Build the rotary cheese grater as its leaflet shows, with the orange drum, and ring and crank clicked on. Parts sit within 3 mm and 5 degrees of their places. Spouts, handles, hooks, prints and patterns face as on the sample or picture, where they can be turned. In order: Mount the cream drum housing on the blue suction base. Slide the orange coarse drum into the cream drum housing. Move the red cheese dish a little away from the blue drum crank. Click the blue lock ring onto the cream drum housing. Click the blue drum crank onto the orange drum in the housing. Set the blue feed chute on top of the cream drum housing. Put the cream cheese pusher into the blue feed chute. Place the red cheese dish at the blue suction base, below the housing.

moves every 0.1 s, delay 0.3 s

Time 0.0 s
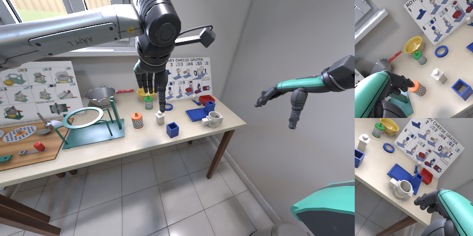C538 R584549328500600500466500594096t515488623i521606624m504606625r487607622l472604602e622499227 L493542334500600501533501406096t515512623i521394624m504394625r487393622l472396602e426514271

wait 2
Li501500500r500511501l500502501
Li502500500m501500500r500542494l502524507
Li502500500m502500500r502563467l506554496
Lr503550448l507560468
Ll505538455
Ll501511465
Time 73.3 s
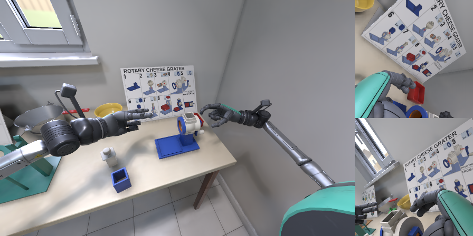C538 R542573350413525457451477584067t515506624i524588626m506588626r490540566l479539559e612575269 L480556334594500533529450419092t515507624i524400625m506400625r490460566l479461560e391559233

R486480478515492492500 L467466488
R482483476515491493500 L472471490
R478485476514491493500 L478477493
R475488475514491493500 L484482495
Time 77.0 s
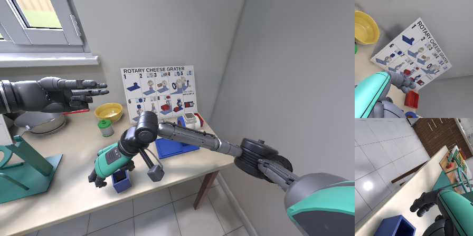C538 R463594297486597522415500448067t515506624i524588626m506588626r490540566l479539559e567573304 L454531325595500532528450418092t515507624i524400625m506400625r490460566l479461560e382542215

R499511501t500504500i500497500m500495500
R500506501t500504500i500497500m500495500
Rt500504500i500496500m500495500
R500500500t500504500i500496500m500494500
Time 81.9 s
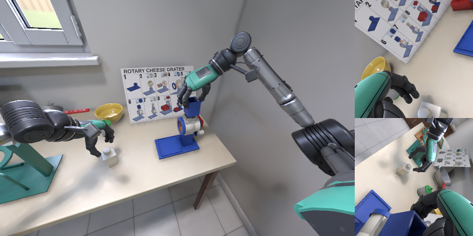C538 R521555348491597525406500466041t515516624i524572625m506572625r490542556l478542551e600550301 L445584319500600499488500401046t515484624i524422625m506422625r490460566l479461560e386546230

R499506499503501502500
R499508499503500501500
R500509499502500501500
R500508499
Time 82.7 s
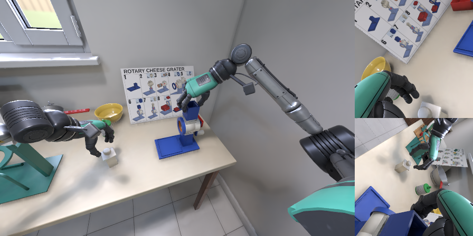C538 R521559348488594531406499467041t515516624i524572625m506572625r490542556l478542551e604552297 L445584319500600500488500401046t515484624i524422625m506422625r490460566l479461560e386546230

R500509500
R500510500
R500510500499500499500
hold
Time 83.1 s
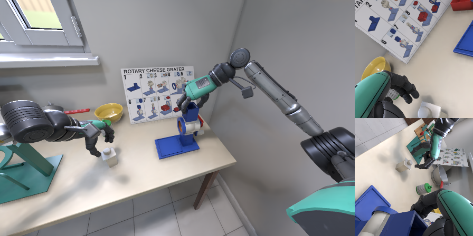C538 R520561348487594531406498467041t514516624i524572625m506572625r490542556l478542551e605552296 L445584319500600500488500401046t515484624i524422625m506422625r490460566l479461560e386547231

R500509501
hold
Rt504536489i498483495m500483494r500501499
R500507501t504532491i498485496m500485495
R500505501t504529493i499486497m500487496
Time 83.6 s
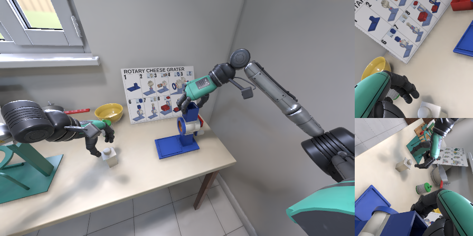C538 R520562348487594532406498467041t513516624i524572625m505572625r490542556l478542551e605552296 L445584319501600500488500401046t515484624i524422625m506422625r490460566l479461560e386547231

R500503501t504527494i499487497m500488496
R500502500t502520496i499491498m500491497
R500502500t500507499i499497499m500497499
Rt499500500i499500500m499500500
Rt500499500i500501500m500501500
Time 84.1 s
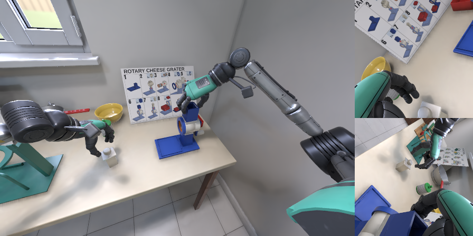C538 R520561348488594531406499467041t514516624i524572625m506572625r490543556l478542551e605552296 L445584319500600500488500401046t515484624i524422625m506422625r490460566l479461560e386547231

Rt500499500i500502500m500502500
Rt500499500i500502500m500502500
Rt500496500i500505500m500506500r500499501l500499501
Rt501493500i500510500m501510500r500499502l501498503
Rt501496500i501509500r500498506l501498505
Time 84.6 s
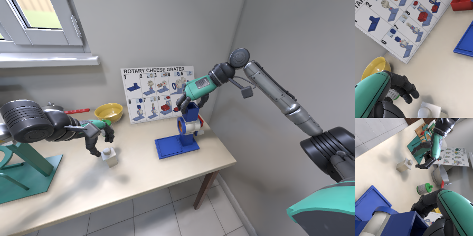C538 R520562348488594531406499467046t513513624i523574625m505574625r490543556l478542551e605552296 L445584319500600500488500401046t515484624i524422625m506422625r490460566l479461560e386546230

Rr500499504
Rt501501500r500499507
Rr500499505l500500502
R501499500r500499503
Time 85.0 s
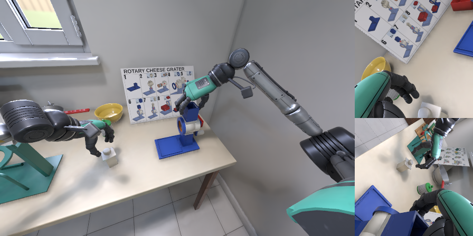C538 R520562348488594531406499467061t514508624i523583625m506584625r490541560l479539555e605552296 L445584319500600500488500401046t515484624i524422625m506422625r490460566l479461560e386546230

R501497499r500500501l500500502 L500502500
R501495498r500500501l500500502 L499504501
R501491497 L499509502501501500500
R502486495 L499512502t500497500i500502500m500503500
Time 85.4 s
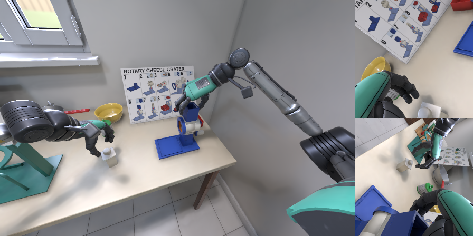C538 R521562348488594531406499467061t515509624i524584625m506584625r490540565l479539557e605552296 L445584319500600500488500401046t515484624i524422625m506422625r490460566l479461560e386546230

R506481493 L499514501t500495500i500505500m500505500
R511478492 L500513501t500495500m500505500
R518478492 L500509500t500496500i500504500m500505500
R525480492500500501500 L500505500t500496500i500504500m500505500
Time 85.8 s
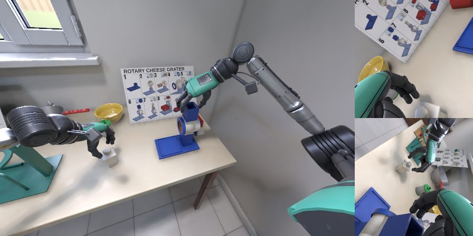C538 R521557346488594531406499467061t515509624i524584625m506584625r490540566l478539559e605551297 L444588320500600500487500401044t515483624i524423625m506424625r490460566l479461560e386548230

R533486494e523485481 L500502500i500504500m500505500
R539493497 Lt500496500i500504500m500505500
R542502502499500500500 Lt500496500i500504500m500505500
R542509505 Lt500496500i500504500m500505500
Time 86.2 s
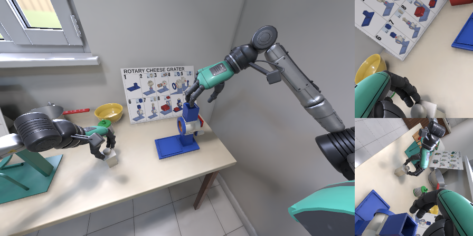C538 R530549343487594531406498467061t515509624i524584625m506584625r490540566l478539559e609547294 L444592320501600500487500401032t515477624i524429625m506431625r490460566l479461560e387549230

R538513507 Lt500496500i500504500m500505500
R532513507500500499500 Lt500496500i500504500m500505500
R524512507 Lt499500500i500505500m500502500
R517510506 Lt500496499i500501500m500502499
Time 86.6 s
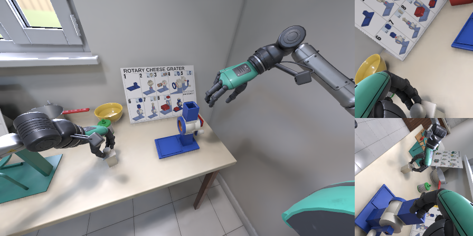C538 R547550344487594530406498467061t515509624i524584625m506584625r490540566l478539559e620540282 L444591320500600500487500401022t515473624i524434625m506437625r490460566l479461560e387549229

R510507504500500499500 Lt501488497i499504499m500505498r500500498l500500498
R505504502 Lt502480494i499506497m500508496r500500497l501500497
R502502501 Lt502479494i499508497m499509496r500500497
Lt502480494i499510497m499510496r500500497l501499497
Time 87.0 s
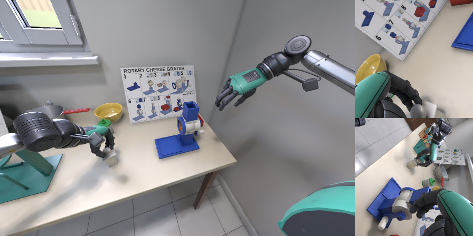C538 R556555347488594530406498467061t515509624i524584625m506584625r490540566l478539559e624531275 L444591320500600500487500401020t515473625i524436626m506439625r490460566l479461560e387549230

Lr500500497
Lr500500497l500500498
Rt500498500i500503500m500503500 Lr500500497l500500498
R500497500499499500500t500492500i500508500m500508500 L500498500
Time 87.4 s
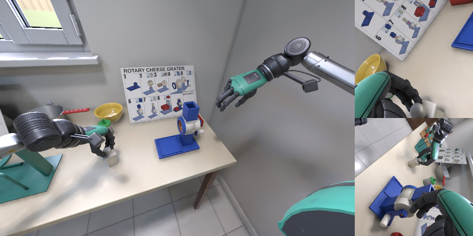C538 R557555347488595530406499467061t515509624i524584625m506584625r490540566l478539559e624530275 L444591320500600500487500401017t516470624i524436625m506440625r490460562l479460556e387549230

R501495501498498501500t500487500i500513500m500513500 L500494500r500499497l500499498
R501494505497497502500t500484499i500514500m500516500 L503488501501500501500
R500496510496497502500t500488499m500512500 L506483503
R496501516495496501500i500506499m500507500 L511477505502501502500i498511497r500499499l500499498
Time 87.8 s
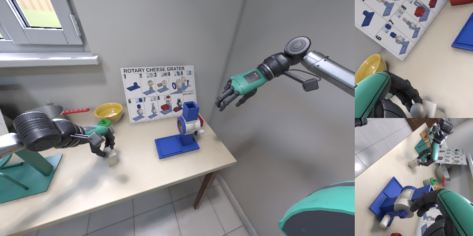C538 R557554347488595530406498466071t515504624i524590625m506590625r490540566l478539559e624532275 L444591320500600500487500401017t516470624i524436625m506440625r490460559l479460554e387549230

R492507521495496501500 L517472507502502502500e505489518
R487515527496497500500 L523467510502502502500
R484523530497498500500i500501500 L529464513502502502500r499499499
R480531532498499499500 L534463514502503501500
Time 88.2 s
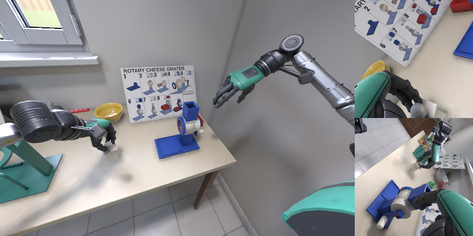C538 R556554352484596523408493461096t515489623i524603625m506604625r490540566l478539559e618543285 L448583322498600503486502401017t516470624i524437625m506440625r490459557l478459552e387547233

R479538532500501498500 L538463515502503501500
R478541530 L540465516501503501500
R479542529502502498500 L541466516501503501500
R479542527502503498500 L542467516501503501500
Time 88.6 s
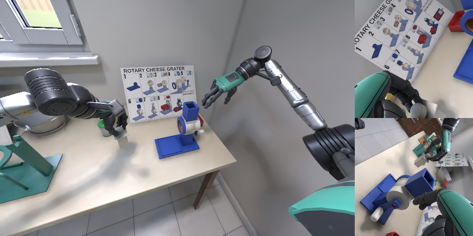C538 R549565365483597518409492459096t515489623i524605625m506605625r490540566l478539559e605550297 L460568327496600505483505402017t516470624i524437626m506441625r490458556l478458551e393542245

R481541525503504498500 L542467516501504500500
R484537522503504498500 L542468516500504500500
R487532518503503498500 L543469516500504500500
R490525513502503498500 L544470515500505500500
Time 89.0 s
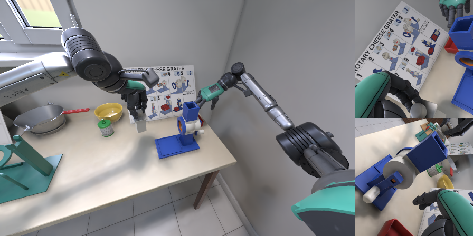C538 R540582376487597519408495462096t515489623i524604625m506605625r490540566l478539559e593555303 L478554334495600506478505403017t516470624i524437626m506441625r490458556l478458551e405535260

R493518510502502498500 L545472515500505499500
R496511506502502499500 L544475515500506499500
R498506502 L543478515499507499500
R500502500501501499500 L539483514499508498500e537483507
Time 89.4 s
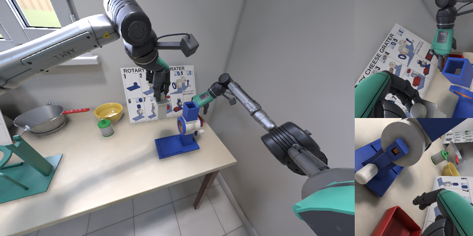C538 R535595384490597522406498466096t515489623i524604625m506605625r490540566l478539559e585558306 L496541341495600506472504404017t516470624i524437626m506441625r490458556l478458551e421526271

L534489512499508498500e530480502
L525494509499507498500e521482499
L517496506500505498500e516486500
R500500500 L510500504500504498500i497511496m500508497r500499499e508493500
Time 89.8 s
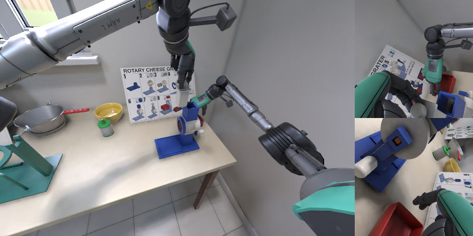C538 R534597385492597524405500467096t515489623i524604625m506605625r490540566l478539559e584559306 L514533347498600504462502408017t516470624i524437626m506441625r490458556l478458551e439518276

L505501503e503494499
Le500497499
hold
hold
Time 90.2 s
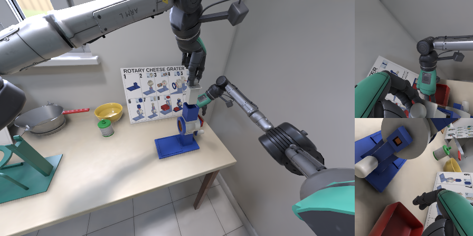C538 R534597385492597524405500467096t515489623i524604625m506605625r490540566l478539559e584559306 L521532349500600502455502411017t516470624i524437625m506441625r490457556l478458551e446512276

hold
L500500500
L500501499e498497499
L500503499e498494499
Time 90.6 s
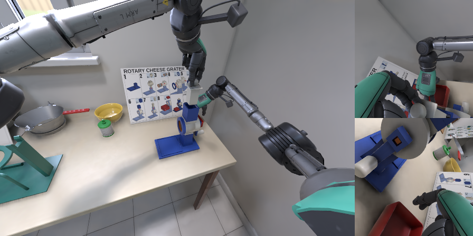C538 R534597385492597524405500467096t515489623i524604625m506605625r490540566l478539559e584559307 L521533349500600503455502411017t516470624i523437625m506441625r490457556l478458551e446511276

L500504498e497496499
L500505498e496496497
L500507499e497495498
L500510500e497498499
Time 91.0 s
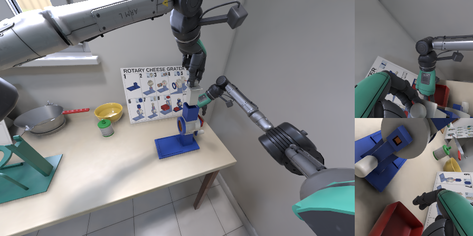C538 R534597385492597524405500467096t515489623i524604625m506605625r490540566l478539559e584559306 L521534349500600503455502411017t516470624i523437625m506441625r490457556l478458551e446510275

L500513499e496499499
L500518499e495499499
L500520499t500480494e496498499
L500522499
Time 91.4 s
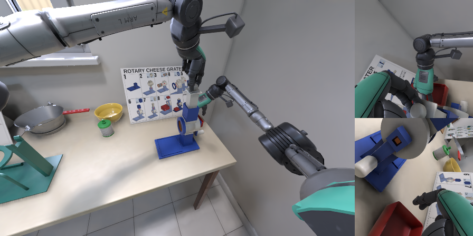C538 R534597385492597524405500467096t515489623i524604625m506605625r490540566l478539559e584559307 L521538349500600503455502411017t516470624i523437625m506441625r490457556l478458551e445509275

L500522500
L500518500
L500514499
L500508499
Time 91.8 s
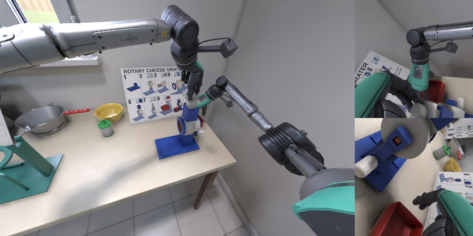C538 R534598385492597524405500467096t515489623i524604625m506605625r490540566l478539559e584559307 L521546349500600503455503411017t515470624i523437625m506440625r490457556l478458551e442509275

L500504499
hold
hold
Lt501485495i499509497m500506497
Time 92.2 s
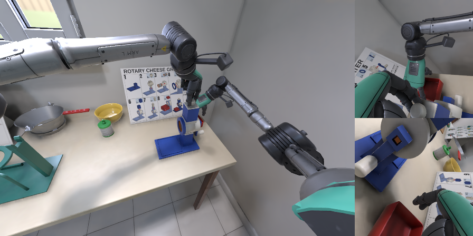C538 R534597385492597524405500467096t515489623i524604625m506605625r490540566l478539559e584559307 L521552349500600503455503411017t515470624i523436625m506440625r490457556l478458551e441512275

Lt500495499i500503499m500502499
Lt500501500i500499500m500499500
Lt500501500m500499500
Lt500502500i499498500m500498500
Lt500502500i499498500m500498500
Lt500506500i500495500m500493500r500501501l500501501
L500500500t500509500i500490500m500485500r500501502
Lt500509500i501493500m500488500r500502506l500501504
Lt500507500m501494500r500501504
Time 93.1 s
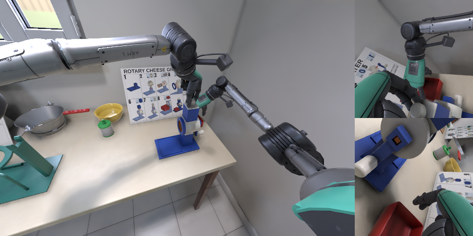C538 R534597385492597524405500467096t515489623i524604625m506605625r490540566l478539559e584559307 L521552349500600503455502411022t515473624i523433626m506437625r490457556l478458551e441512275

Lt500505500r500503504l501501506
Lt500501500m500501500r500502503l501500503
R500500500 Lt500498500m500501500r500501503l500500503
R499503500 L499497499501500500500l500500502
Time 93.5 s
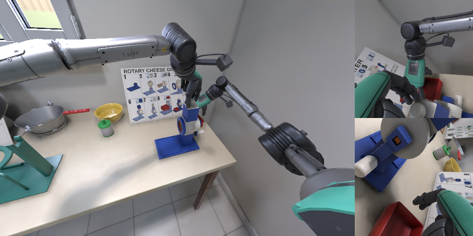C538 R534597385492597524405500467096t515489623i524604625m506605625r490540566l478539559e584559307 L521552349500600503455502411042t515482624i524425626m506424626r490459560l478460554e441512275

R499506501 L498494499r500500502
R499511502 L493491497501500499500r500499502
R498514502500500501500 L487489495501500498500t500502500i500497500m500497500l501501501
R497515502 L480488491502500497500t500508500i500492500m500492500
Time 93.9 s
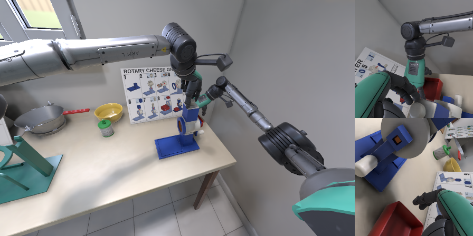C538 R534598385492597524405500467096t515489623i524604625m506605625r490540566l478539559e584559307 L521552349500600503455503411042t515482624i524425626m506425625r490461564l478460558e441512275

R498513503t500506501i500495501m500497500 L473487488503499497500t500513500i500487500m500487500
R499509502t500508501i500493501m500495500 L464488484503499497500t500517500i500484500m500484500
R499505501t500506501i500494500m500495500 L458490481502499497500t500518500i500483500m500483500
Rt500500501i500501500m500495500 L454493479502499497500m500488500
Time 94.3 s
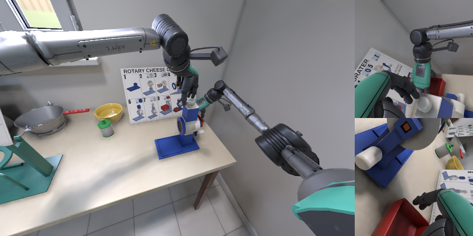C538 R533603386491597524405499467096t515489623i524604625m506605625r490540566l478539559e581561307 L516548347503600505455506411047t515484624i524422626m506422626r490460566l479461560e434510273

Rm500495500 L452495478502499498500
Rm500495500 L452496478501499498500
Rt501503500i500498500m500499500 L452496477500499499500
Rt500510502i499495501m500498500r500500499 L453496476500499499500e464506464
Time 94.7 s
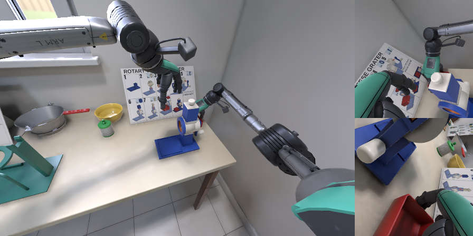C538 R533606387491597524405500467091t514493624i524599625m506599625r490540566l478539559e580561307 L500543340507599510457512411089t515505625i524401626m506402626r490460566l479461560e416510265

Rt500517503i499492502m500494501r500500497l501500497 L453495476501498499500e467505459
Rt500519503i499491502m500491500 L453493475501498500500
Ri500491502m500490500r500500497 L453492475500498500500
Rr500500497l501500498 L454492474500498500500
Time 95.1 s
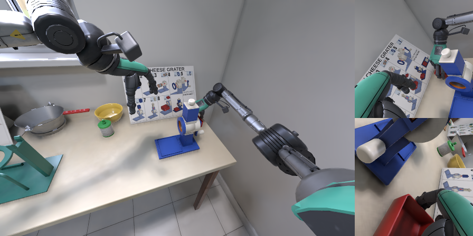C538 R533606387491597524405500467090t515493624i524600625m506597625r490540566l478539559e580561307 L480542330509599513459515410091t515507625i524400626m506400626r490460566l479461560e399513250

Rr500500497l500500498 L455493474500497500500
Rr500500497l500500498 L456492474501497501500
Rr500500497l500500498 L458492475501496502500
L463494478500496502500
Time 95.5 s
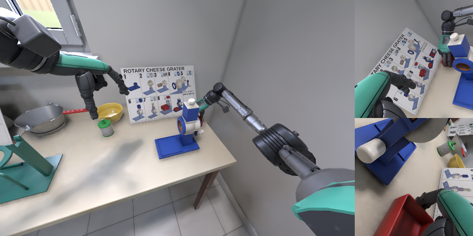C538 R533606387491597524405500467088t514495625i524599626m506597625r490540562l479539556e580561307 L460538319509598515462518409091t515507625i524400626m506400626r490460566l479461560e387516232

Rr500501498l500501498 L469495481500495502500
L476497485500496502500
L483499489500497502500
Rr499501499l500501499 L490500494500497501500
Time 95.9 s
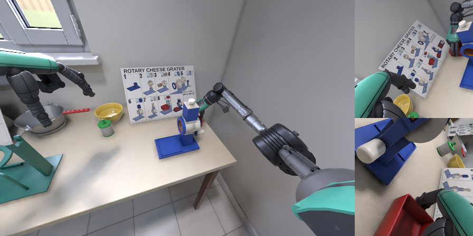C538 R533606387491597524405500467088t514495625i524599626m506597625r491540559l479539553e580561307 L443535309507598518467519408091t515507625i524400626m506400626r490460566l479461560e382521215

L495501497500498501500
L498501499500499501500
Rr500501499l500501499
hold
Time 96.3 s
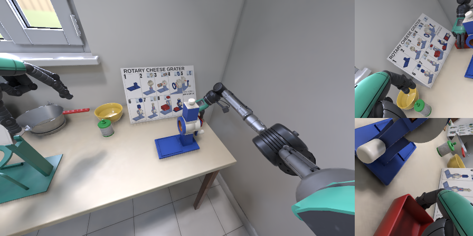C538 R533606387491597524405500467088t514495625i524599626m506597625r490541557l478541552e580561307 L435535304504598519472519406091t515507625i524400626m506400626r490460566l479461560e381523207

hold
R500498500
R500495500
R499488500500501500500
R498481499499503500500 L500499500
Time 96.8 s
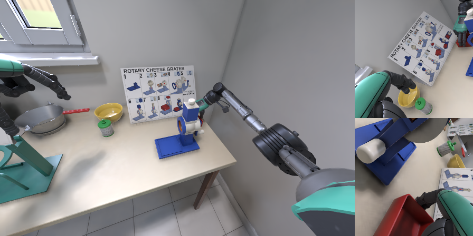C538 R533606387491597524405500467088t514495625i524599626m506597625r490542556l478542551e580561307 L434535304503598519472519406091t515507625i524400626m506400626r490460566l479461560e381523206

R495474498499507500500
R491469496500510501500e513495497
R485465494500513501500e514495496
R479463492500515501500e511495497
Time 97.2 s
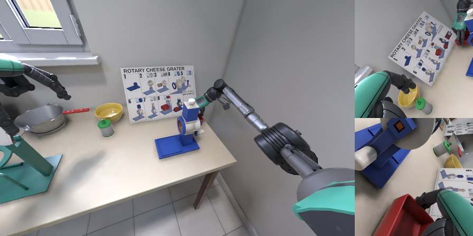C538 R532600387492597523404499470088t514495625i524599626m506597625r490542556l478542551e581560307 L434535304503598519472519406091t515507625i524400626m506400626r490460566l479461560e381523206

R472464490500517501500
R466467487499519501500
R461473483499520501500
R457477481499520501500
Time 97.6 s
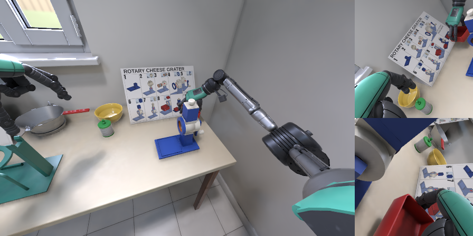C538 R525586384496597525401499490088t514495625i524599626m506597625r490542556l478542551e586558306 L434535304503598519472519406091t515507625i524400626m506400626r490460566l479461560e381523207

R455483478500519501500
R455488477500519501500
R457495474499519501500
R461499473499520501500
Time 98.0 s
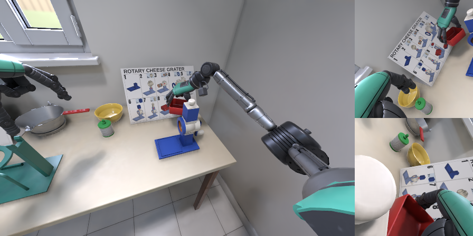C538 R509575377502597524402498518088t514495625i524599626m506597625r490542556l478542551e586558306 L434535304503598519472519406091t515507625i524400626m506400626r490460566l479461560e381523207

R466504473499520500500
R472509472500519500500
R480514472500519500500
R488519472499520500500
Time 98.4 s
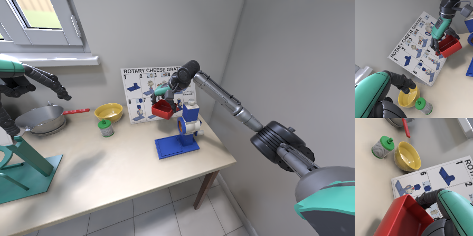C538 R492574366508597522411497545088t514495625i524599626m506597625r490542556l478542551e579559308 L434535304503598519472519406091t515507625i524400626m506400626r490460566l479461560e381523207

R498523473499520500500
R507526474500519499500
R516527477500519499500t502516502m499491500r500501500e508512493
R521526480500519499500e511510492 Le500498498
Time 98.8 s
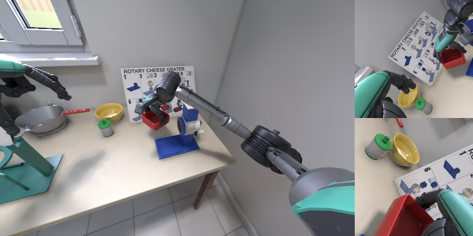C538 R485580354514597518427498568088t514495625i524599626m506597625r490542556l478542551e572564308 L434535304503598519472519406091t515507625i524400626m506400626r490460566l479461560e381523207

R524524484500518498500
R523520488500516498500
R519516491500513499500t499516502
R514511494500510499500
